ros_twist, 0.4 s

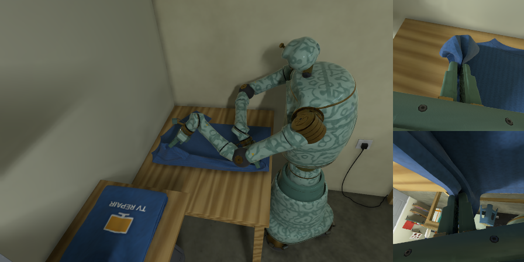R 259 179 53, -50 48 -73, -27 -88 -39, 4. L 719 191 155, 71 24 -66, 11 -97 -24, 6. Base. Camera 238 1051 1042, 27 -72 -64, -96 -25 -12

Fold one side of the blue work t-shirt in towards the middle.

right_twist: {linear: {x: 0.000, y: -0.009, z: -0.001}, angular: {x: 0.07, y: -0.06, z: -0.06}}
right_gripper: {position: 0.000}
left_twist: {linear: {x: -0.001, y: -0.056, z: -0.009}, angular: {x: 0.06, y: 0.00, z: -0.05}}
left_gripper: {position: 0.007}
cmd_vel: {linear: {x: 0.000, y: 0.000}, angular: {z: 0.000}}
